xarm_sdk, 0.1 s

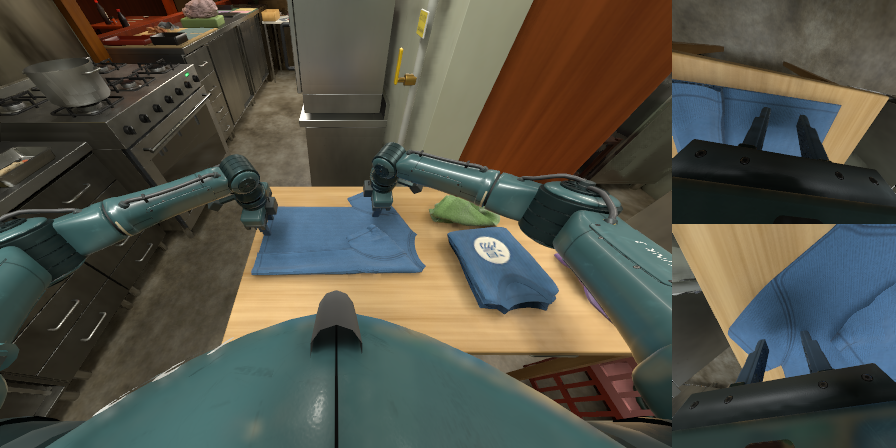R 602 -119 839, 30 -1 -95, -95 0 -30, 46. L 521 192 843, 22 0 -98, 98 0 22, 38. Base. Head 0 49. Camera 107 0 1318, 66 0 -75, 0 -100 0
right.set_servo_cartesian([601.8, -119.2, 838.9, -162.5, -0.4, -90.0])
right.set_gripper_position(354)
left.set_servo_cartesian([521.3, 191.5, 843.5, 167.3, 0.2, 89.8])
left.set_gripper_position(295)
base.move(0.0, 0.0, 0.0)
head.move(0.1, 48.8)

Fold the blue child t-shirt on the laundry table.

right.set_servo_cartesian([613.8, -120.3, 851.5, -160.6, -0.4, -90.0])
left.set_servo_cartesian([534.8, 192.3, 855.3, 168.6, 0.2, 89.8])
base.move(0.1, 0.0, 0.0)
